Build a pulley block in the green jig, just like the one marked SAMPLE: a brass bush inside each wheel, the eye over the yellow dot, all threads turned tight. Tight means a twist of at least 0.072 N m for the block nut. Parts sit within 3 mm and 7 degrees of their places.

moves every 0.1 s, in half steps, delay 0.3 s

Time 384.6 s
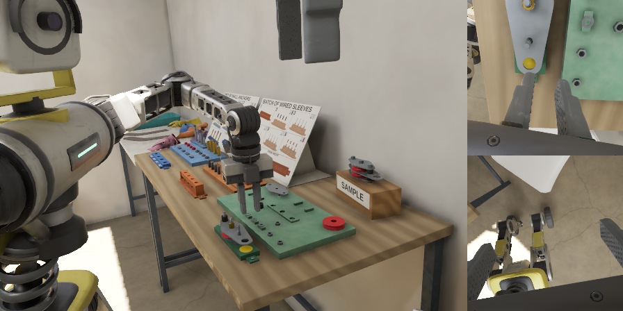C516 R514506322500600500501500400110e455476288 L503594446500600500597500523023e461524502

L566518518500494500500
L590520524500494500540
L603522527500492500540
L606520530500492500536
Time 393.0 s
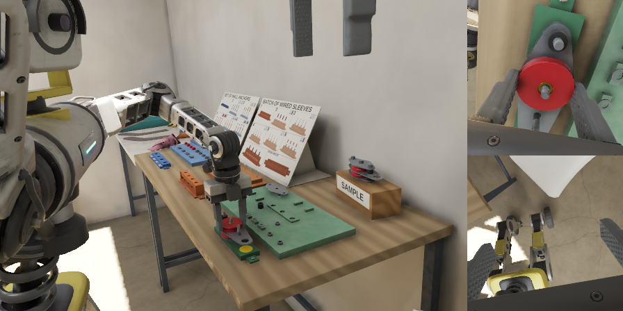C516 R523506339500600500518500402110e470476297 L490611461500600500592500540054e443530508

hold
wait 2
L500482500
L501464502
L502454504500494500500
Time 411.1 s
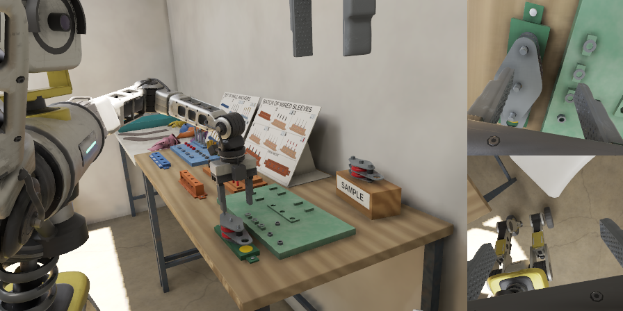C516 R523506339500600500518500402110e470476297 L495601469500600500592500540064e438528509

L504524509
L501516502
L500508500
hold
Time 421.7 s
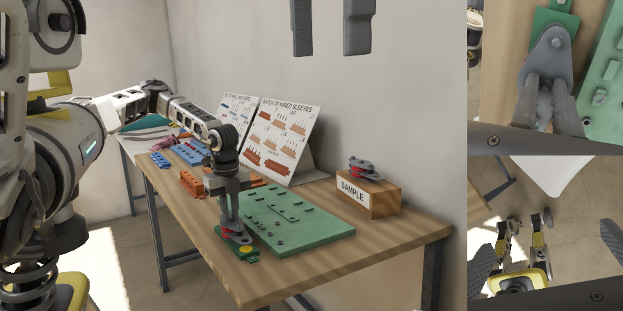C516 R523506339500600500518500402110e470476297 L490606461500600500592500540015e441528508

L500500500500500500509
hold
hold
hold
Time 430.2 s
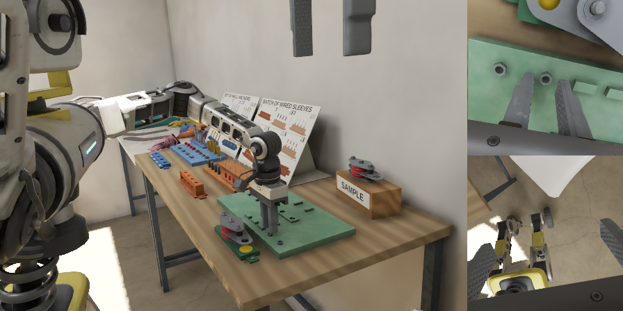C516 R523506340500600500518500402110e470476297 L515612454500600500459500591024e463530497

hold
hold
L500500500500500500476
hold
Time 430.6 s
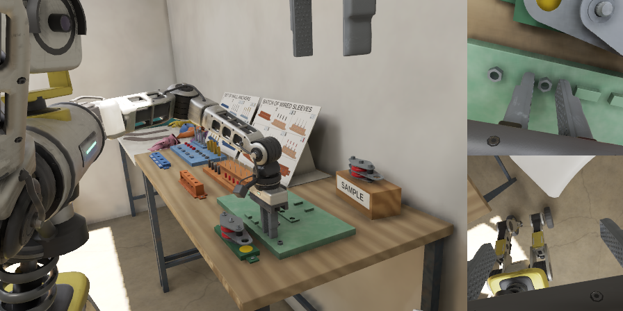C516 R523506340500600500518500402110e470476297 L514615454500600500459500591024e463532496

hold
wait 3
L498484501500488500500
L490468502500470500500
L470456507502442499500e468470521
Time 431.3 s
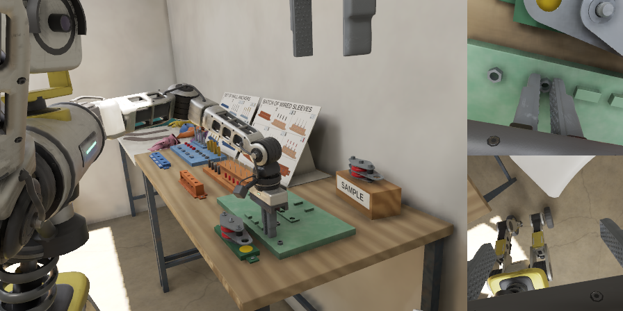C516 R523506339500600500518500402110e470476297 L514615454500600500459500591012e463532496

L449450513502416499500e455472527
L435456517500402500500e439478535
L430466519500398500500e433490535
L430478519500398500500e433492531
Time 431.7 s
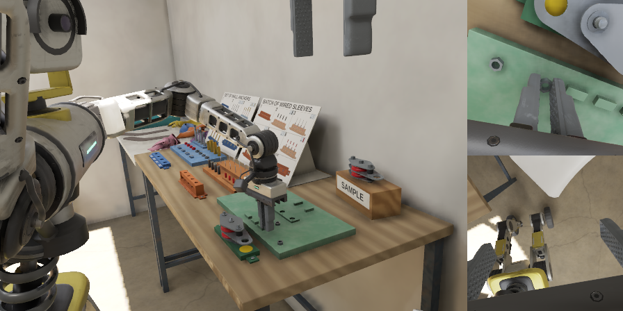C516 R523506339500600500518500402110e470476297 L512610455500600500440500580012e460529498

L437486516500402500500
L454496510499420503500
L472504506501444502500
L488510503500472500500
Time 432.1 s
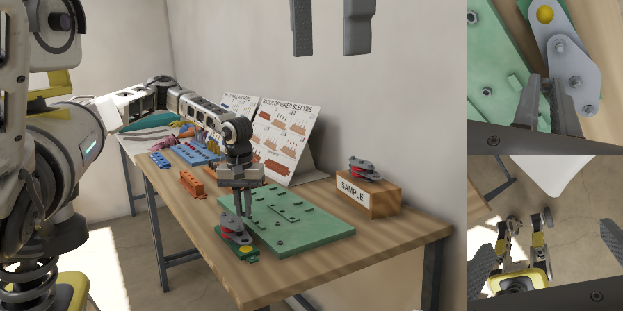C516 R523506340500600500518500402110e470476297 L497602459501600500402501519012e446526506

L496512502500490500500
L500508500
hold
hold
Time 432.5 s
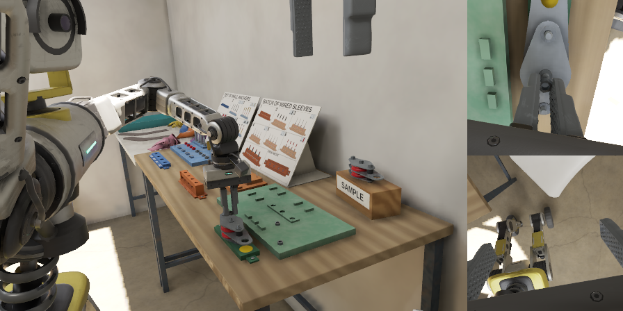C516 R523506339500600500518500402110e470476297 L490602461500600500403500476012e440527509

L500500500
hold
L500502500
L498504501
L498506501
L500506500
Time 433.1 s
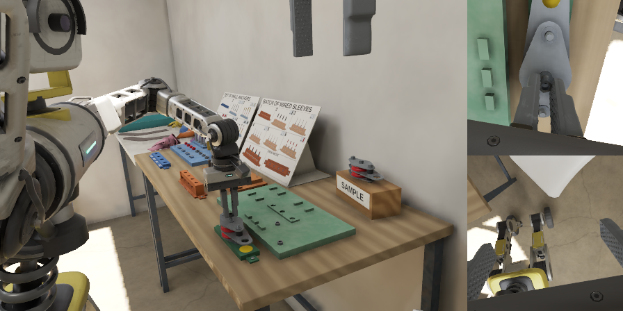C516 R523506340500600500518500402110e470476297 L490603461500600500403500475012e441527508

L500506500
L500506500500508500500
L500504500500548500500
L501502502500592500500
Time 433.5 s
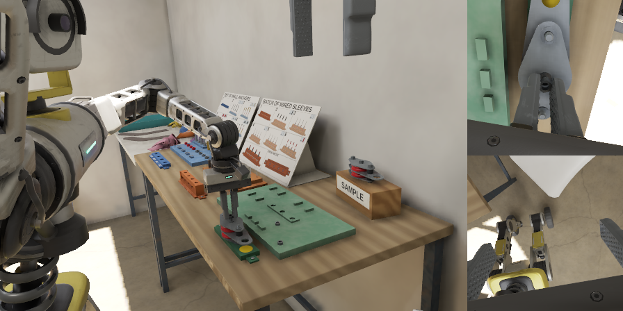C516 R523506340500600500518500402110e470476297 L490604461500600500403500475012e441528508

L501502502500614500500e500494500
L501502502500618500500
L502502499500620500500
L502502499501618502500
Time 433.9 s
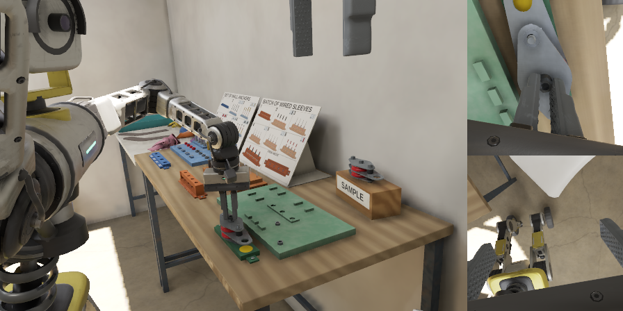C516 R523506339500600500518500402110e470476297 L490605461500600500402500519012e441528509

L500502500500618500500e502492499
L500502500500618500500
L500502500500618500500
L500502500501620502500
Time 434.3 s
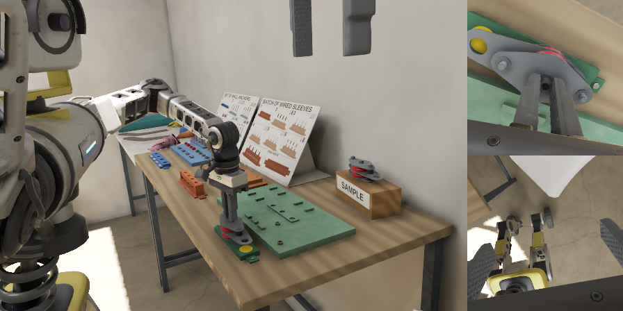C516 R523506340500600500518500402110e470476297 L490605461500600500452500588012e441528508

L500502500498620501500
L500502500498618501500e503494497
L500502500500618500500
L500502500501618502500
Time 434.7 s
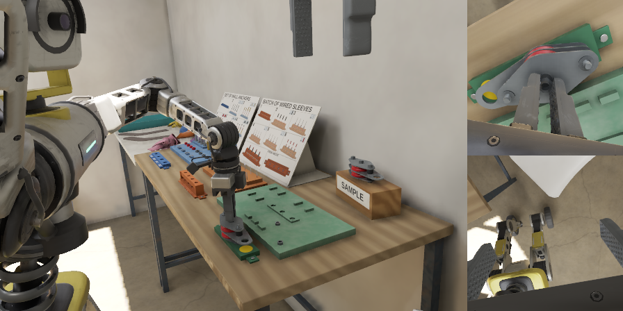C516 R523506339500600500518500402110e470475297 L490605461500600501537499593012e441527508

L500502500501618502500
L500502500498618501500e502496499
L498502501498618501500
L498502501500618500500
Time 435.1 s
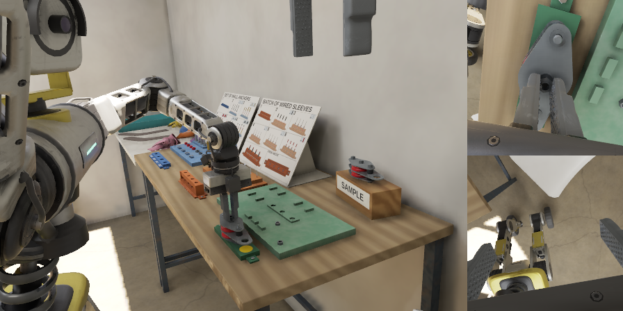C516 R523506339500600500518500402110e470476297 L490605461500600500591500542012e441526508

L498502501501620502500
L500502500501620502500e505492497
L500502500501618502500
L499502503501618502500
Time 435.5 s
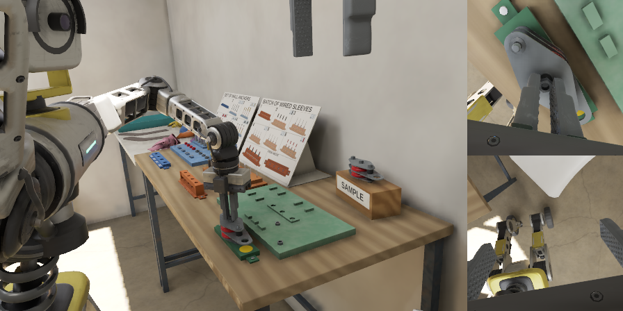C516 R523506339500600500518500402110e470476297 L490605461501600500586499448012e441526508

L499502503501618502500
L499502503500610500500e501496497
L501502502500570500500
L501502502501526502500
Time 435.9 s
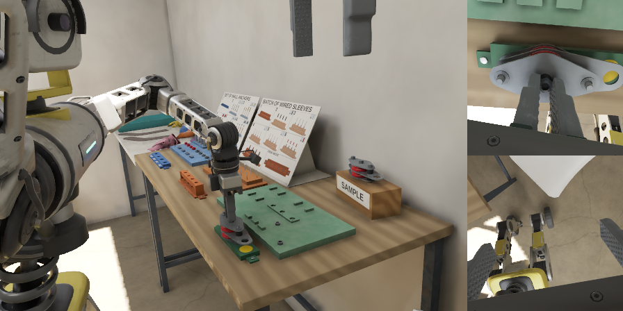C516 R523506339500600500518500402110e470476297 L490605461500600500526500403012e442526508

hold
hold
L498502501500500500510
L498502501500500500508
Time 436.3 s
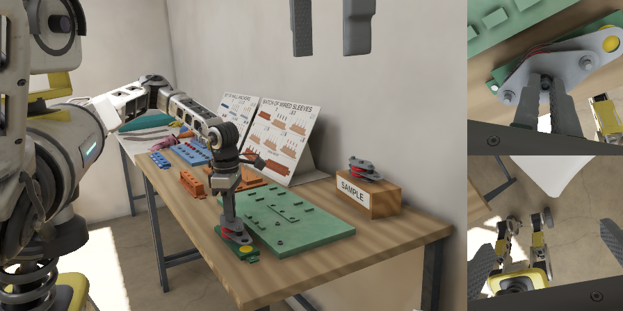C516 R523506339500600500518500402110e470476297 L490605461500600500473500404012e442525508

hold
hold
L502500499502492499500
L502500499502452499500
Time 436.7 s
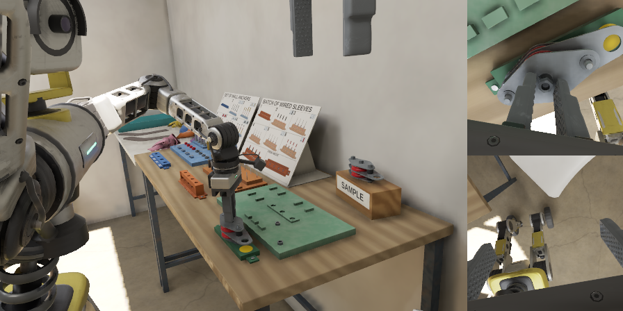C516 R523506340500600500518500402110e470476297 L490605461500600500473500404020e442525508

L500498500500408500500
L500498500499386498500
L500500500499382498500e498500501
L500500500500382500500
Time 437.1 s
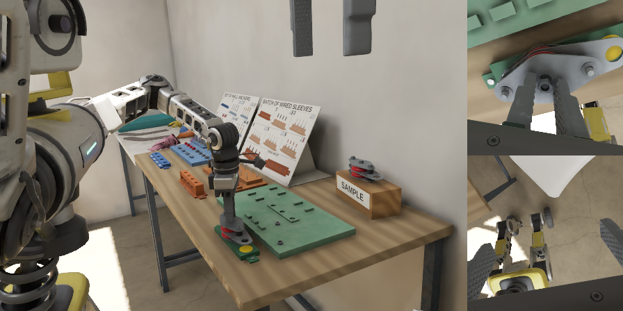C516 R523506339500600500518500402110e470476297 L490605461500600500497500400020e442525508

L500500500500382500500
L500500500502380499500
L500500500502380499500e502496499
L500500500500382500500
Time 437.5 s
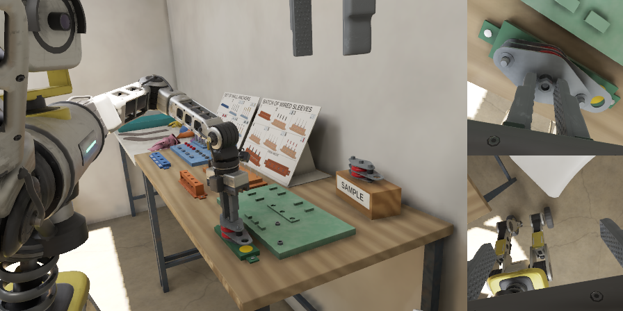C516 R523506340500600500518500402110e470475297 L490605461500600500566500425020e442526508

L502498499499382498500
L500498500501382497500
L500500500502382499500e502500499
L500500500500382500500
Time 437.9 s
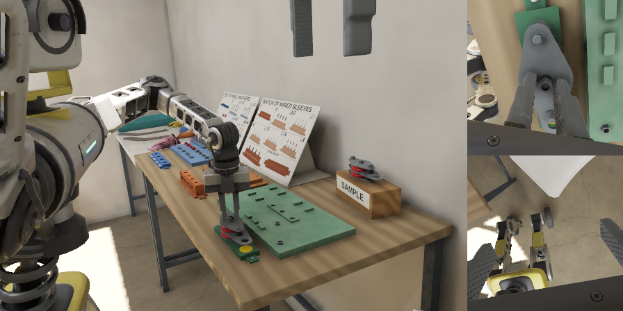C516 R523506339500600500518500402110e470476297 L490605461500600500599500514020e442526508

L500500500500382500500
L500500500500382500500e500500500
L500500500502382499500
L502500499502382499500
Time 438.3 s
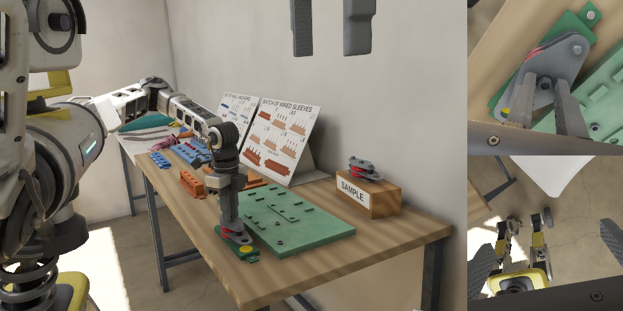C516 R523506339500600500518500402110e470476297 L490605461500600500553500585020e441527508

L500500500502380499500e500500500
L501498502501380497500
L500498500499382498500
L500500500500382500500e502498499
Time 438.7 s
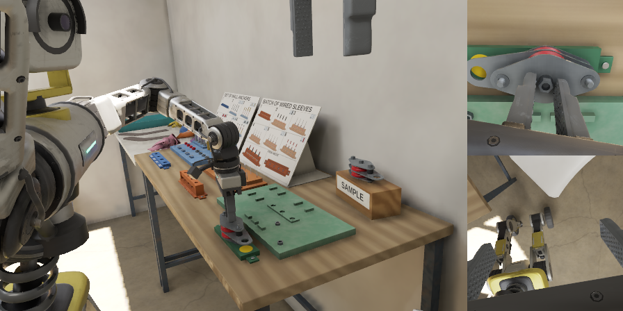C516 R523506339500600500518500402110e470476297 L490605461500600500470500595020e441527508

L500500500500382500500
L500500500500382500500
L498500501500390500480
L500500500502430499500
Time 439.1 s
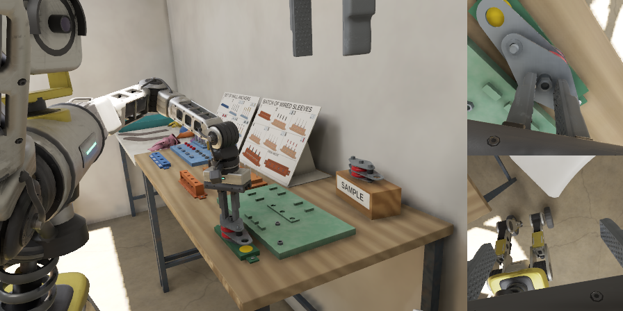C516 R523506340500600500518500402110e470476297 L490605461500600500407500538020e441527508

L502500499500474500500
L500500500500496500500
L500500500500508500500
L500500500500548500500e502494499
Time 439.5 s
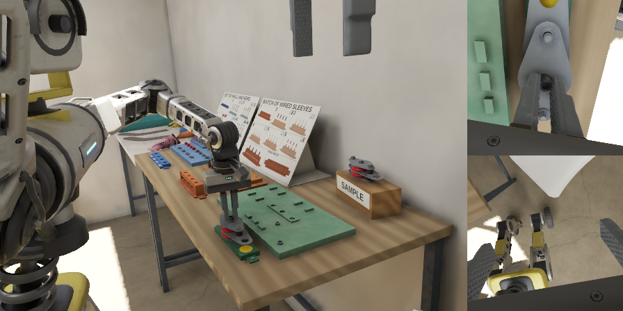C516 R523506340500600500518500402110e470476297 L490605461500600500403500475012e441528508

L500500500500592500500
L500500500500614500500
L500500500498618501500e500494500
L500500500499618503500
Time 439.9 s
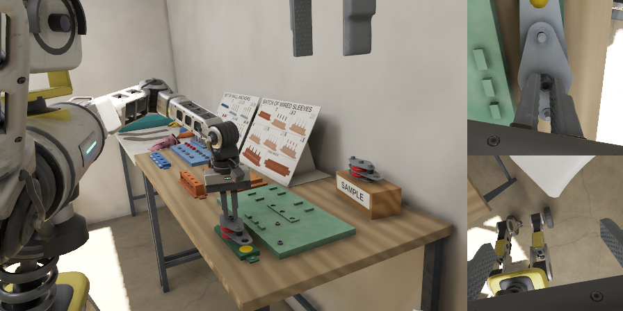C516 R523506340500600500518500402110e470476297 L490605461500600500400500498012e441528508

L500500500501618502500
L500500500500620500500
L500500500500620500500e498496501
L500500500500618500500
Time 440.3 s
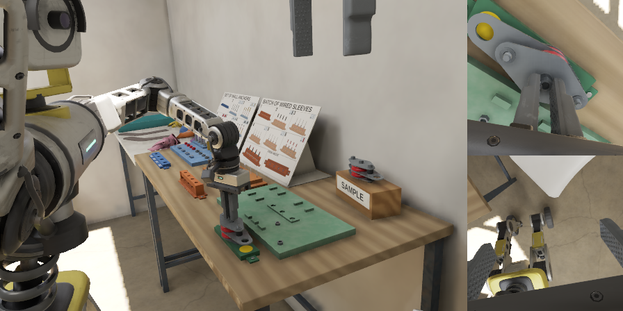C516 R523506340500600500518500402110e470475296 L490605461500600500426500567012e441527508

L500500500501618502500
L498500501501618502500e500496500
L498500501500618500500
L500500500498618501500
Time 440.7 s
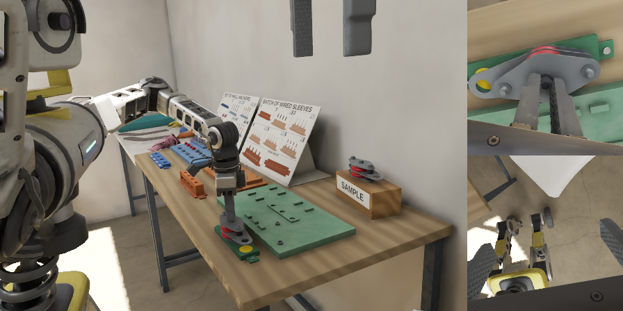C516 R523506339500600500518500402110e470476297 L490605461500600500505500600012e441527508

L500500500499618503500e504496498
L500500500501620502500
L500500500500620500500
L499500503500618500500e501496497
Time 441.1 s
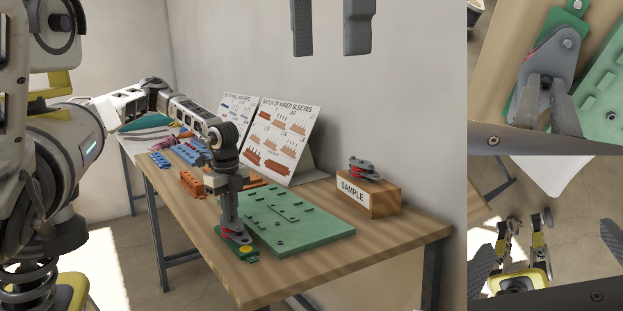C516 R523506340500600500518500402110e470476297 L490605461500600500585500552012e441527508

L501500502500618500500
L500500500501618502500
L500500500501618502500
L500500500498618501500e500494500
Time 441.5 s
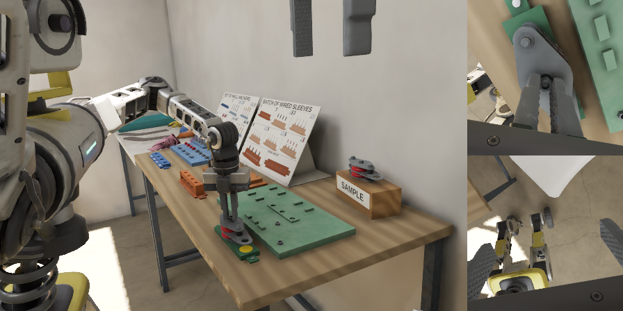C516 R523506339500600500518500402110e470476297 L490605461500600500595500468012e441526508

L501500502498618501500
L500500500501618502500
L500500500501612502500
L500500500500572500500
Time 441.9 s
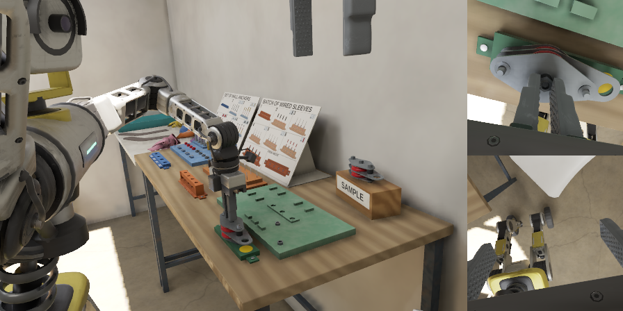C516 R523506340500600500518500402110e470476297 L490605461500600500546500411012e441526508

hold
hold
hold
L501500502500500500510
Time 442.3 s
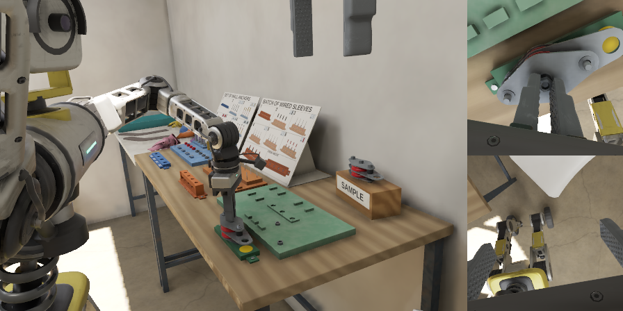C516 R523506339500600500518500402110e470476297 L490605461500600500473500404012e441526508

L501500502500500500508
L500500500
hold
L500500500500474500500e502492499
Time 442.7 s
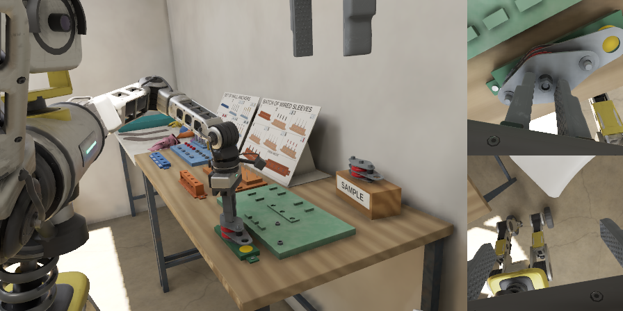C516 R523506339500600500518500402110e470476297 L490605461500600500473500404022e441526508

L500500500502428499500
L500500500502394499500
L497500499500384500500
L500500500500382500500e500500500
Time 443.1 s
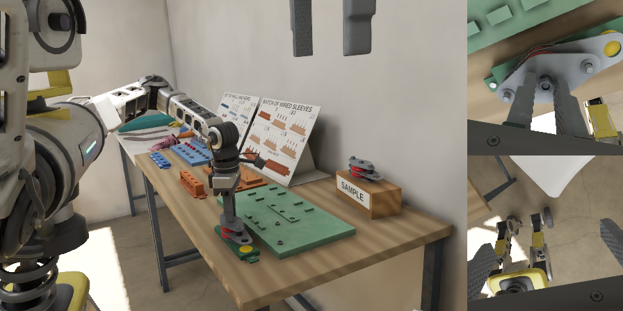C516 R523506340500600500518500402110e470476297 L490605461500600500487500401020e441525508

L500500500500382500500
L500500500499382498500
L500500500499380498500e496500502
L500500500502380499500
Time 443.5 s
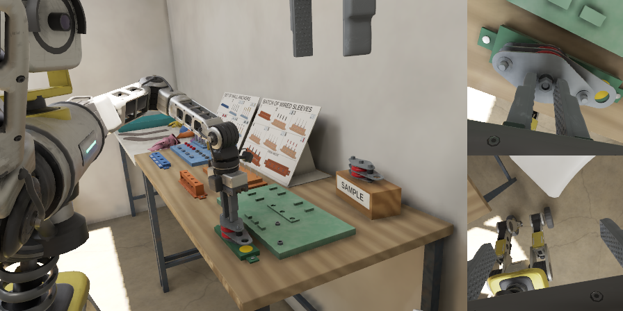C516 R523506340500600500518500402110e470476297 L490605461500600500566500425020e442526508

L500500500502382499500
L500500500500382500500e498502501
L500500500499382498500
L500500500500382500500
